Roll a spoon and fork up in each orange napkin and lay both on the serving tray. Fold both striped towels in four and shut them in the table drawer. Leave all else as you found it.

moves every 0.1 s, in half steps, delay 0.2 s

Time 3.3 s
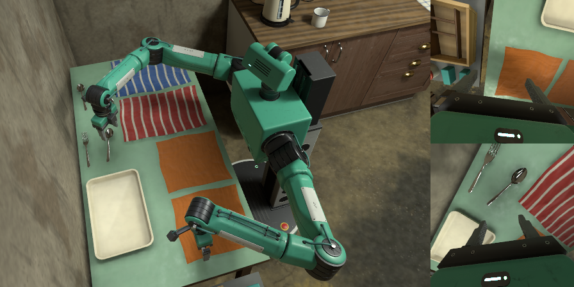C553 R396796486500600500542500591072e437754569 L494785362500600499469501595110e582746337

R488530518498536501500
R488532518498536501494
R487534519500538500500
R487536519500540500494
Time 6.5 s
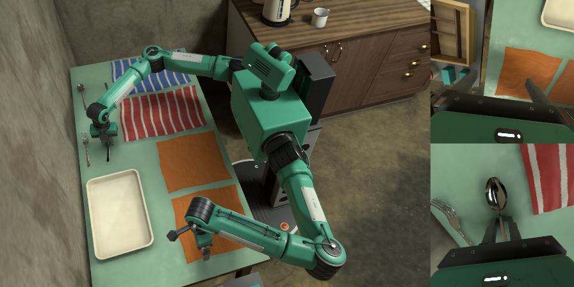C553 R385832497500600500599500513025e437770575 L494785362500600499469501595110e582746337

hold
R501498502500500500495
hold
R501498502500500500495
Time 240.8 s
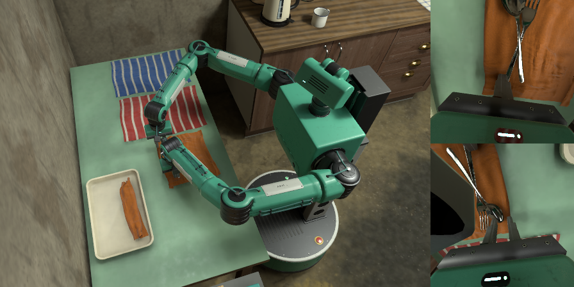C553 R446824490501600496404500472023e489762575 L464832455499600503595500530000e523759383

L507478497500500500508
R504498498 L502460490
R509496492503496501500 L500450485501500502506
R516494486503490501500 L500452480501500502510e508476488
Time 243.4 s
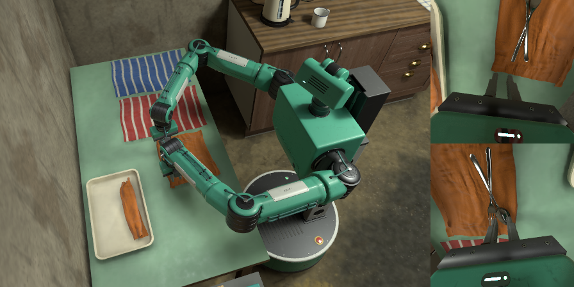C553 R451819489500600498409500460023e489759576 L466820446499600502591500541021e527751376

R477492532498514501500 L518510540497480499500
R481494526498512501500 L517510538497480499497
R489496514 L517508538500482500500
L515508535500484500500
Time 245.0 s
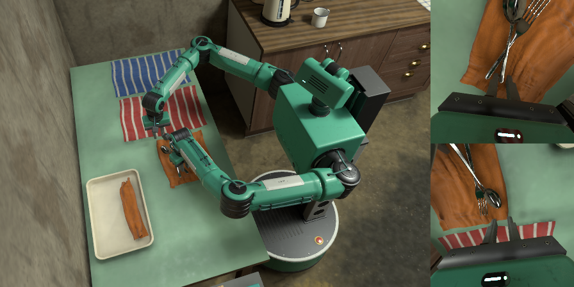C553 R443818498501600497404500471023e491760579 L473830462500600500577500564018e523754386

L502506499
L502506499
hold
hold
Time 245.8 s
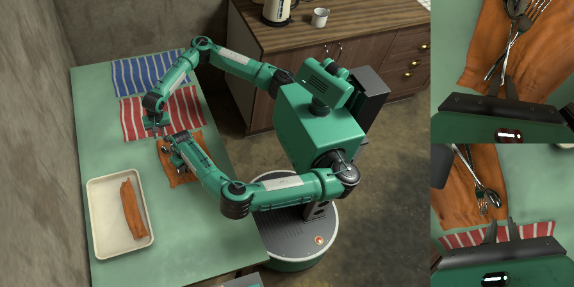C553 R443818498501600496404500471023e491760579 L473832462500600500577500564014e523755386

hold
L504498498500500500495
hold
hold
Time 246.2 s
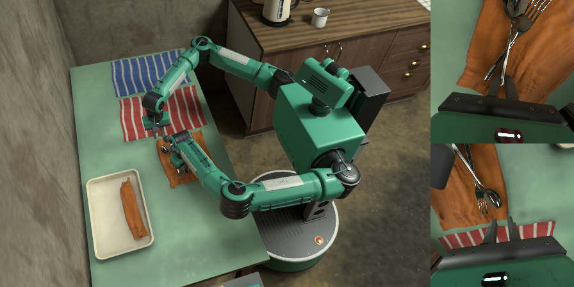C553 R443818498501600496404500471023e491760579 L473832462500600500577500564008e523755386

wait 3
L502498499500500500503
L502498499500500500503
L502498499501500502496
hold
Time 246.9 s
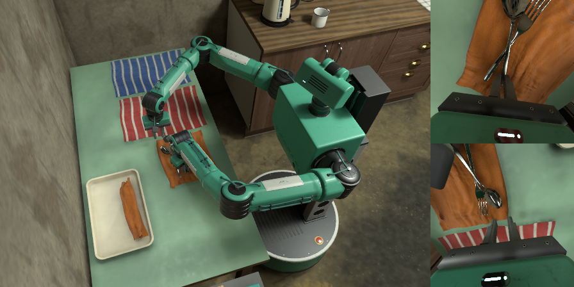C553 R443818498501600497404500471023e491760579 L473832462500600500577500564011e523755386

hold
hold
L502498499500500500495
hold
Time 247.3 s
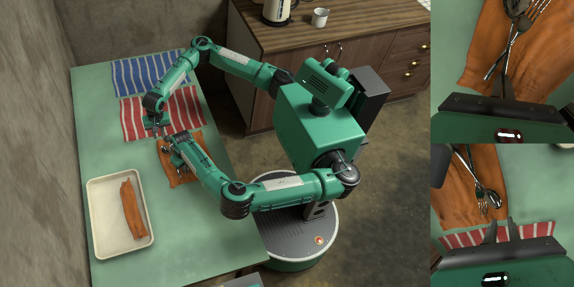C553 R443818498501600497404500471023e491760579 L473832462499600500577500564004e523755386

hold
hold
L504494498500496500510
L504490500500494500518
L503488501500494500500
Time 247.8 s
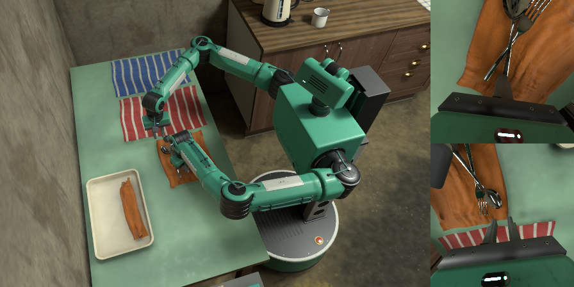C553 R443818498501600497404500471023e491760579 L473832462500600500577500564000e523755386

L503488503500494500500
L499492507
L493496514500498500500
L491498519
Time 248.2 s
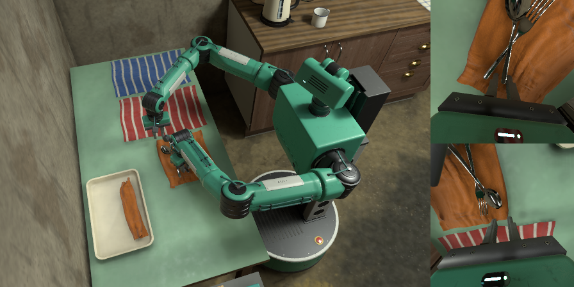C553 R443818498501600497404500471023e491760579 L473830463500600500574500568018e523754387

L492498517
L498502510
L501508502
L502510499
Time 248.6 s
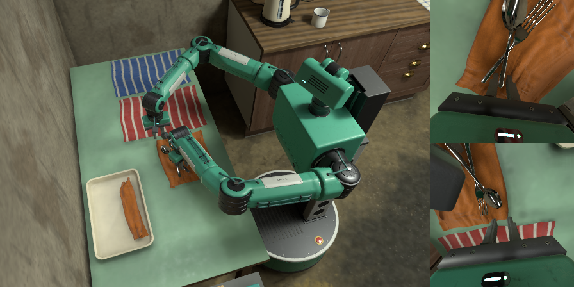C553 R443818498501600496404500471023e491760579 L471830466500600500573500568018e521755390

L502510499
hold
hold
hold
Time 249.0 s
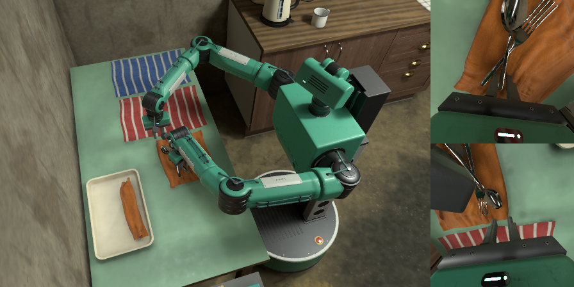C553 R443818498501600497404500471023e491760579 L471832466500600500573500568018e521756391

L504498498500500500497
L501500497500500500493
hold
L502500499
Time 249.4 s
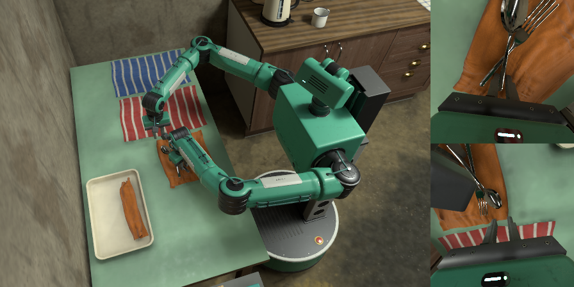C553 R443818498501600496404500471023e491760579 L471832466500600500573500568012e521756391

L504498500500500500497
L504498498500500500497
L502498499500500500497
hold
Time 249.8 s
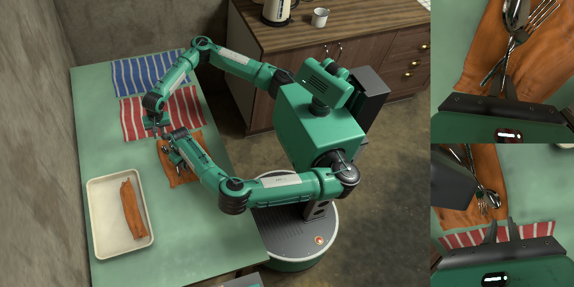C553 R443818498501600496404500471023e491760579 L471832466500600500573500568011e521756391

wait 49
L504498498501500502495
hold
hold
hold
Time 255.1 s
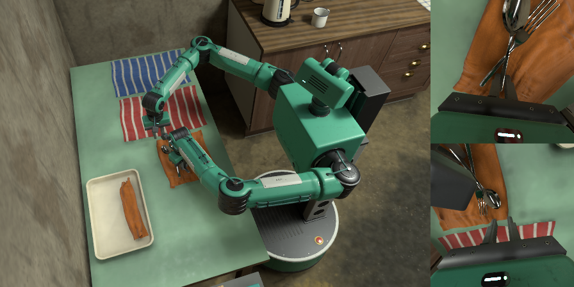C553 R443818498501600497404500471023e491760579 L471832466500600500573500568010e521756390

L502490499
L502484499
L502478499500500500500e500490504
L502478499e502486504
L501478497
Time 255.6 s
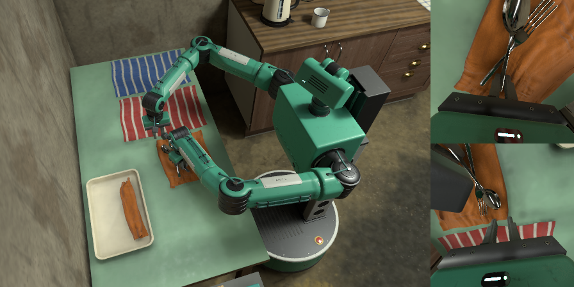C553 R443818498501600496404500471023e491760579 L471831466500600500573500568010e521756390

L501482497500502500500
L498488496500508500500
L496492495500516500500
L494496496501522502500
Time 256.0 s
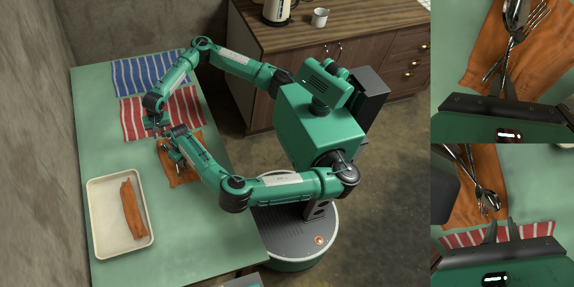C553 R443818498501600496404500471023e491760579 L471827466500600500574500568010e522753391

L493498494501526502500
L490498493501530502500
L490498493500532500500
L490498493500530500500e498506505
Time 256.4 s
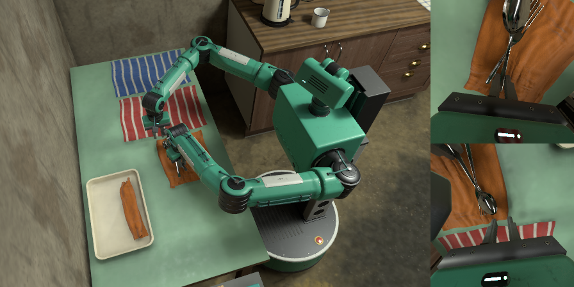C553 R443818498501600496404500471023e491760579 L469827465500600500583501556010e522754390

L492498492501528502500e497506503
L493496494501526502500e500504500
L495498493503520501500
L497498497500512500500
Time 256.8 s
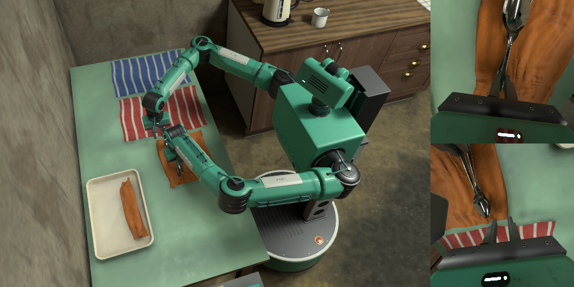C553 R443818498501600496404500471023e491760579 L467827464500600500593500537010e521755390

L499498498500504500500
hold
hold
L504500498
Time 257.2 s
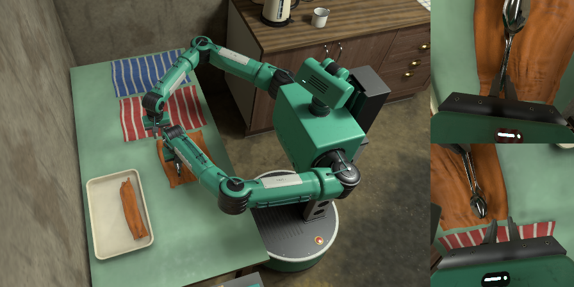C553 R443818498501600496404500471023e491760579 L466827464500600500596500527010e521755390

L503504497
L503508497
L503508497
L503508497
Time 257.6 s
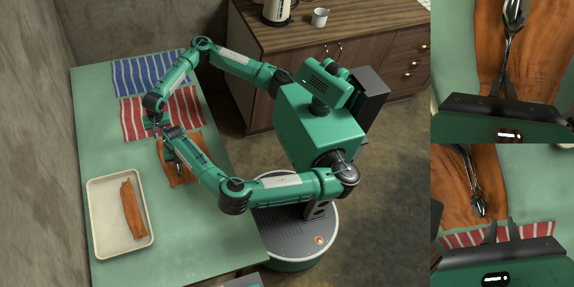C553 R443818498501600496404500471023e491760579 L466828463500600500596500527010e521756390

L505508496
L505508496
L503506497
hold
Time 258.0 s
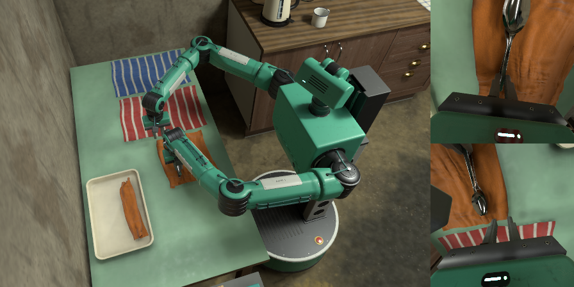C553 R443818498501600496404500471023e491760579 L466830463500600500596500527010e521757390

L502500499500500500510
hold
hold
hold
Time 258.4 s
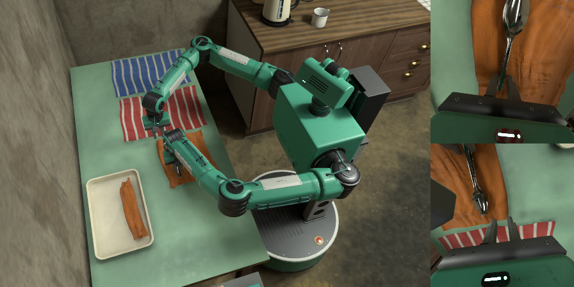C553 R443818498501600496404500471023e491760579 L466831463500600500596500527020e521758390

L504496498
L504490498
L502482499
L502474499
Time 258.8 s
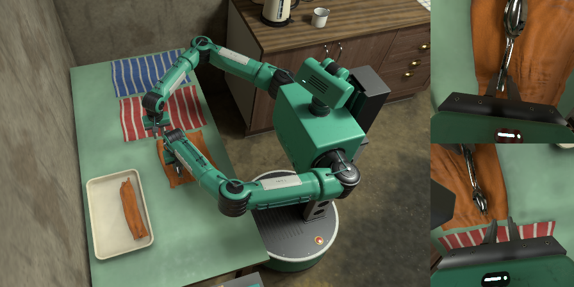C553 R443818498501600497404500471023e491760579 L466830463500600500596500527020e521757390

R504498498 L503472497
R505502496 L503474497
R504506489 L501478497
R506510484 L494488496e502492504
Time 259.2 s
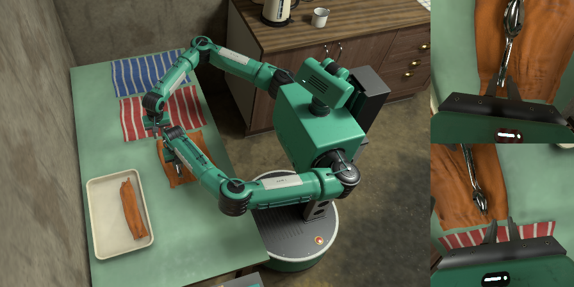C553 R444818497501600496404499471023e491760579 L466825462500600500596500528020e522755389

R506512484 L488496492503500501500
R507514482 L482500488
R506514480 L478502486503500501503
R506512480e493498484 L478502484503500501500
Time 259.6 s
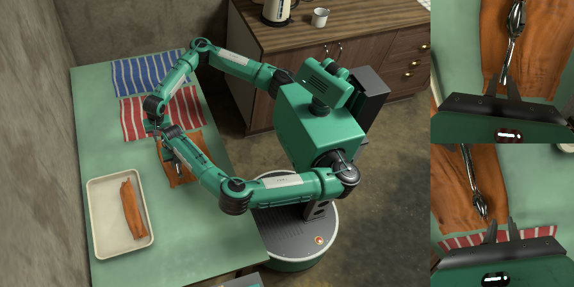C553 R444821494501600496404500471023e490761577 L464824461500600501596500528020e522754389

R506512484e494498485 L478500484503498501500
R506508484e494502487 L481500487503498501500
R508508488e492510486 L485498491
R505504491e497504493 L493500494501500502500
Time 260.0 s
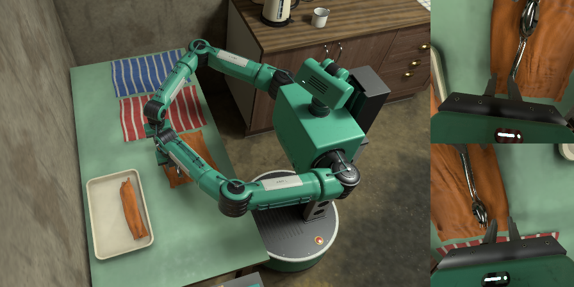C553 R445824491501600497404500471023e489761575 L458824458499600503596500528023e522756389

R503500497e497500493
Re498504495
hold
R503500501 L502502499
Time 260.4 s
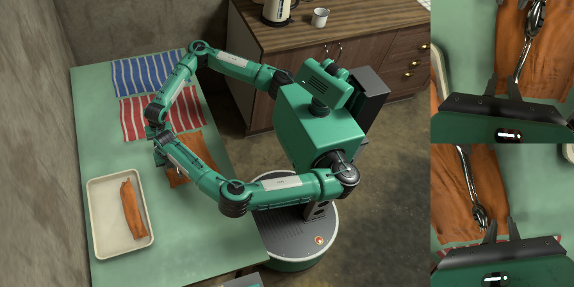C553 R446824490501600497404500471023e488761574 L457824457499600503596500528023e522756389

R497508499 L497510499
R492518497 L494518496
R491526495 L491524495
R491524495 L493524494
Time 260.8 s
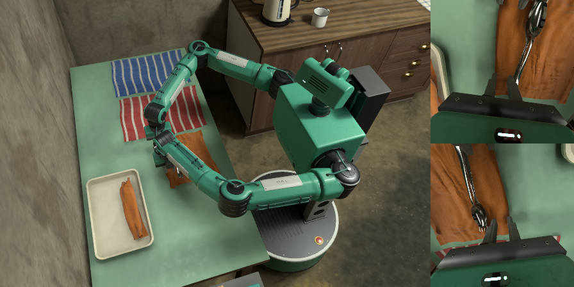C553 R445826490501600496404500471023e488762574 L457826457499600503596500528023e522757389

R497518497 L497518497
R501512497 L501514497
R504512498 L504512498
R502510499500502500497 L504510498500500500497
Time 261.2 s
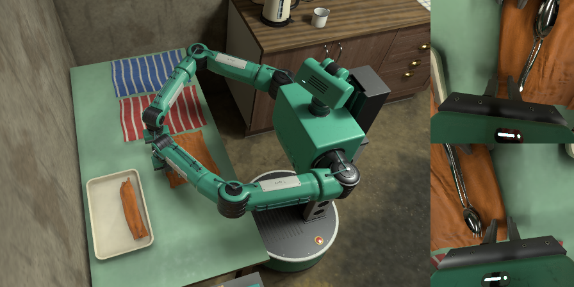C553 R443831489501600497404500471023e488764572 L455831457499600503596500528023e521761390

R502506499500502500497 L502506499
R504504500500500500493 L504502500500500500495
R504504500
R506504499500500500496 L506502499500500500495
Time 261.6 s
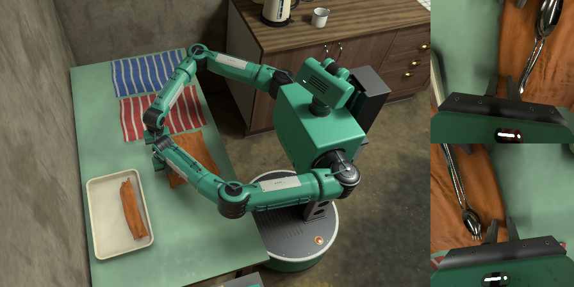C553 R443832489501600496404500472015e487765572 L455832457499600503596500528016e521762390

R507504501 L507502501
R507504501500500500497 L507502501500500500497
R507504501 L507502501
R507504501500500500497 L506502499502500499497
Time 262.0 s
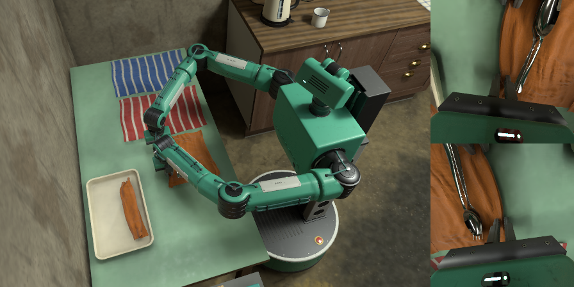C553 R444832489501600496404500472006e488765573 L456832457499600503596500528006e521762390

R508504503 L508502499
R508504503 L508502499500500500500
R507504501 L507502501
R507504501502500499497 L507502501500500500497e498498505
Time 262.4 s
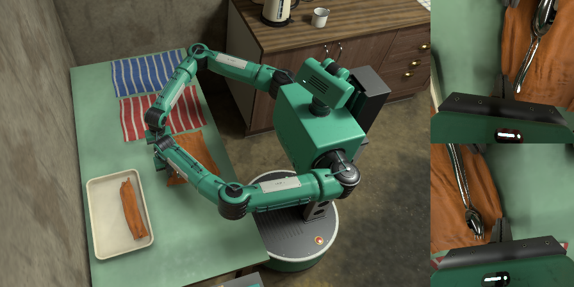C553 R445832490500600496404499472002e488765574 L457832457499600504596500528002e521762389

hold
hold
hold
R505492502498500505500 L504490498498500505500
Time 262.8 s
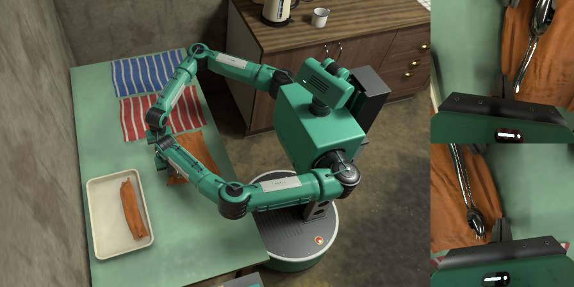C553 R446832490501600497404500472002e488765574 L458832457499600503596500528002e521761389

R510482502497500512500 L504480500496500511500
R512472503496500515500 L507470501496500515500
R517470504496500515500 L510470502496500515500
R517470504495500519500 L511472500495500519500
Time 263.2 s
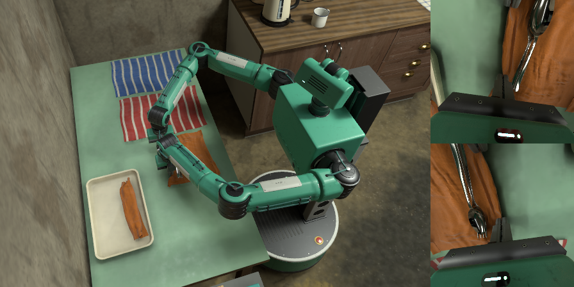C553 R447829490494600495404493472002e490764577 L458829458493600501596507528002e522757387

R517474504493500525500 L516476502493500525500
R519478505492500527500e520490535 L519476505492500527500e511456491
R523480507492500527500 L525480507492500527500e509460496
R525484507492500527500 L527484506492500527500e508466499
